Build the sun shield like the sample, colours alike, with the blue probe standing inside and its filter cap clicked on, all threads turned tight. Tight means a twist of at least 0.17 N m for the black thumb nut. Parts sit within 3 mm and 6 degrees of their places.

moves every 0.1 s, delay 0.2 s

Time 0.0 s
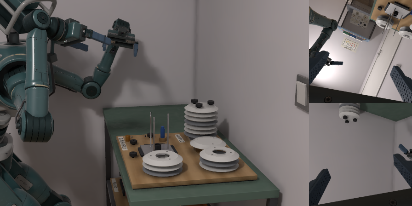C515 R455553618573539557432525569110e418600553 L467570700503534406598520510110e431618754

hold
B500499500
B501495500
B501490500
B502485500
B502481500
B503476500
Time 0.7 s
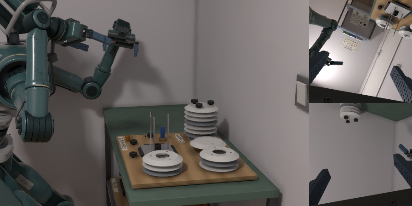C515 R456553615573539557432525569110e419600550 L468570697503534406598520510110e432618750

B503472500
B504469499
B504467499
B505464500
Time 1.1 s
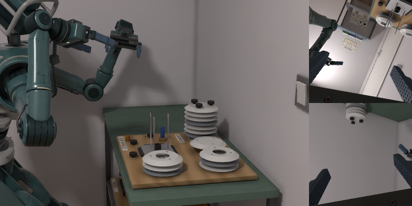C515 R459553605573539557432525569110e423600539 L472570687503534406598520510110e436618740

B505463500
B505462500
B504462499
B504463500
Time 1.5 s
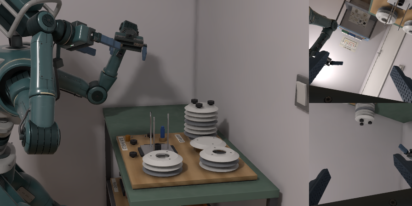C515 R465553591573539557432525569110e429600524 L478570673503534406598520510110e442618725

B504463500
B504465500
B504467499
B504471499
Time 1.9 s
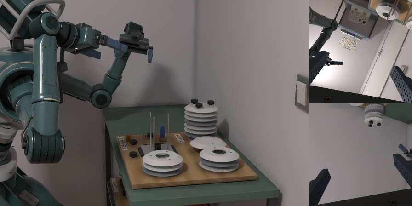C515 R470553577573539557432525569110e433600513 L482570659503534406598520510110e446618714

B504474500
B503478500
B502482500
B501487500
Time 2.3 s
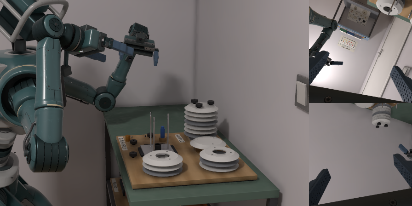C515 R475553564573539557432525569110e438600499 L488570646503534406598520510110e451618699

B501492500
hold
hold
hold
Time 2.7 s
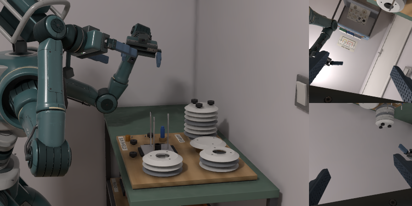C515 R476553559573539557433525569110e439600495 L489570641503534406598520510110e453618696

hold
hold
R506507504497500501500 L498502502503502494500e498498510
R512515508494500502500 L494505505507504487500e496494522
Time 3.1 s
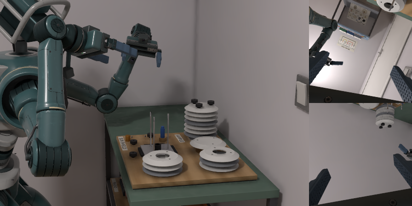C515 R476553559573539557433525569110e439600495 L489570641503534406598520510110e453618696

R522527514489500504500 L490510509513507477500e491488537
R530536519485500505460 L486514512518510468500e485481550
R533540522483500506460 L483517515523514462500e483476551
R533540521484500506460 L481518517526518460500e482475545
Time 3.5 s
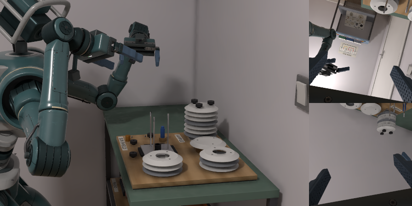C515 R483561563571548552431530566110e437597494 L486573644506545411600494504110e449613710

R534541521484499507460 L481517517527521462500e483473537
R535543522483498507463 L482516517527523465500e484475530
R536544522482498508500e500409517 L482516518528525469500e485473526
R537545521482498508500 L482516518529527471500e483468525
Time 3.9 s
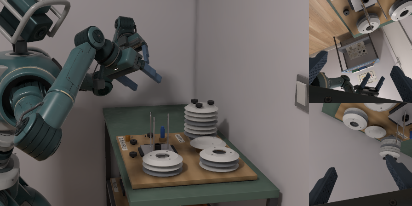C515 R498578572565566539427537558076e432573492 L479580651517568429578446468110e443603727

R536544522483498509500 L482516518531529474500e481465525
R536543522484498509500 L482515519533532475500e483464519
R536542522484497509500 L482514519532531479500e485469515
R537542522484497509500e553486557 L484512516529528484500e486472511
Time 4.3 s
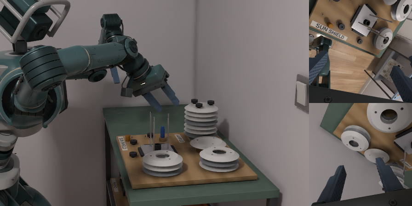C515 R512595580556580523422541547053e439547504 L472586657525583450537444426110e437592735

R536541522485497510500e556508550 L488509512522522489500e488476508
R534539520486497510500e552525542 L493505508514514494500e491483505
R531538518487497509500e545528541 L497502504507507497500e495490503
R527536517489497508500e537532536 L499501501
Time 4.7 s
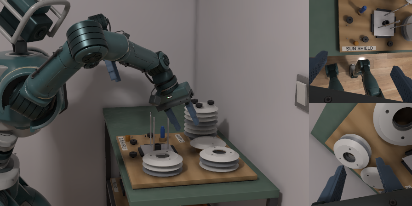C515 R529615590541591504413537533053e467543531 L465591665534591476489479403110e430579741

R519527512493498505500e526530522
R511518506496499503500e515524509
R504507501e506512502
hold
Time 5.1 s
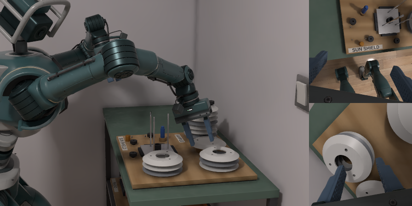C515 R538628595531595493409532525053e478553541 L465592666534591478485483403110e430578741

hold
hold
R500500500
R500501501
R501504501
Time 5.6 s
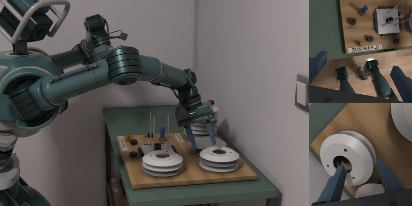C515 R539630596530595492408531524053e479556541 L465591665534591478485483403110e430578741

R503508501500500499500e503506501
R504512501e504510500
R505514501e504511500
R504512500e503509500
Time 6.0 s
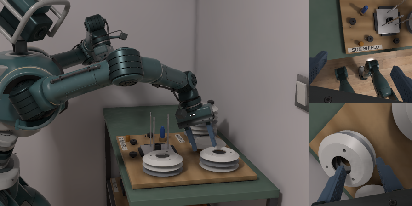C515 R539632596531595492409532524053e480557541 L465591665534591478485483403110e430578741

R502508500
R501503499
hold
hold
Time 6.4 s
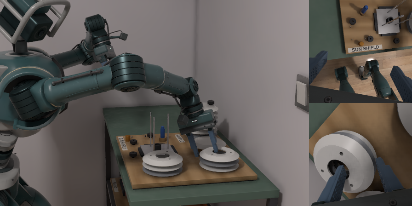C515 R541636596531595492409532524053e481561542 L465591665534591478485483403110e430578741

R500500500501500500475
hold
R500500500500500500500
hold
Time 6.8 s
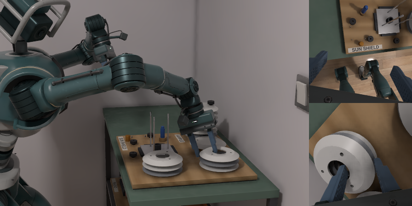C515 R541636596531595493409532525043e481561541 L465591665534591478485483403110e430578741

R500499500
R500491501
R500482501
R500478501
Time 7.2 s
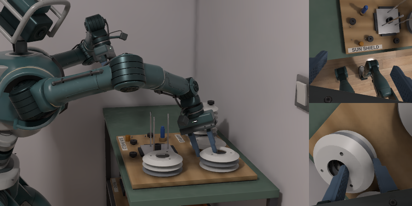C515 R541635596531595492409532525043e481560542 L465591665534591478485483403110e430578741

R500480500
R500488499
hold
hold
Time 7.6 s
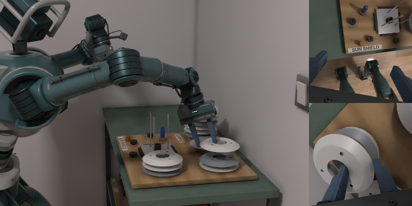C515 R541627596531595492409532525043e480557541 L465591665534591478485483403110e430578741

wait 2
R501499498
R501496493500501500500
R502492487
R503488482500501500500
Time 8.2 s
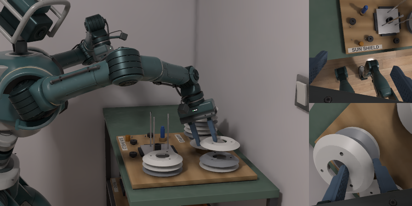C515 R541627596531595492409532525043e479556540 L465591665534591478485483403110e430578741

R503485477500502500500
R502483471
R502481467500502500500e486491480
R501479464499503500500e484489480
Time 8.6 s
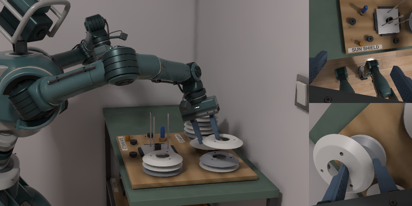C515 R542622587531595492409532527043e475555534 L465591665534591478485482403110e430578741

R499478461499503500500e482490479
R496478458499503500500e480492476
R494478457500504500500e478493475
R491479456500504500500e476494475
